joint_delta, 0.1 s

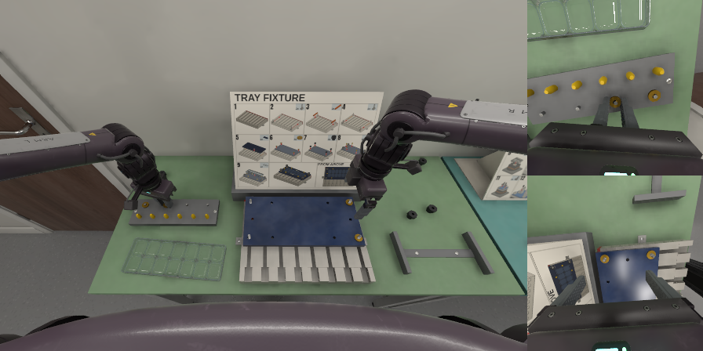R joints 108 54 -123 111 -70 4 55, 440 -256 137, 0 0 -100, -100 0 0, 110. L joints 93 53 -124 91 -58 1 113, 476 327 31, 0 1 -100, 26 97 1, 19. Torso joints 819. Base. Head 0 54. Camera 129 1 670, 58 0 -81, 0 -100 0

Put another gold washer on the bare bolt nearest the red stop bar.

R500501500501500499500500 L550515492533470514512481 B500500500
